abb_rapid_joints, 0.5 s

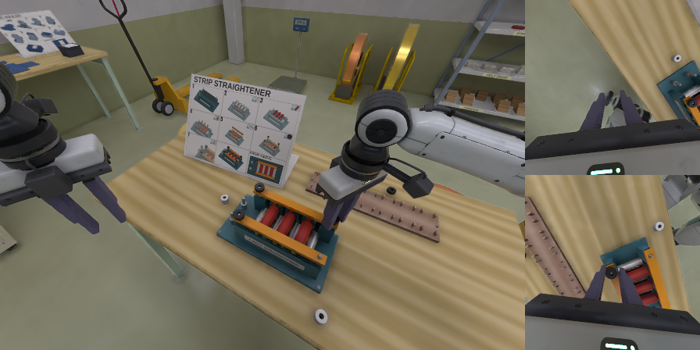R joints 79 36 -76 111 84 -100 39, 415 -133 116, 1 -1 -100, -57 82 -1, 30. L joints 109 79 -96 129 100 -97 -93, 331 328 177, 0 0 -100, 61 -80 0, 35. Torso joints 347. Base. Camera 151 7 517, 69 7 -72, 10 -100 0
T_ROB_R: MoveAbsJ [79.1,36.1,-76.4,111.0,83.6,-100.0,38.7], vmax, fine, tool0;
T_ROB_R: g_MoveTo 30.2;
T_ROB_L: MoveAbsJ [108.8,79.4,-96.2,128.6,100.4,-97.5,-93.1], vmax, fine, tool0;
T_ROB_L: g_MoveTo 35.3;
Set_torso [346.8];
Set_base [0.0,0.0,0.0];

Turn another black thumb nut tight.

T_ROB_R: MoveAbsJ [79.2,34.7,-76.2,106.6,83.6,-99.9,35.0], vmax, fine, tool0;
T_ROB_R: g_MoveTo 29.5;
T_ROB_L: MoveAbsJ [108.8,79.3,-96.2,128.5,100.4,-97.5,-93.0], vmax, fine, tool0;
Set_base [-0.1,0.2,0.0];
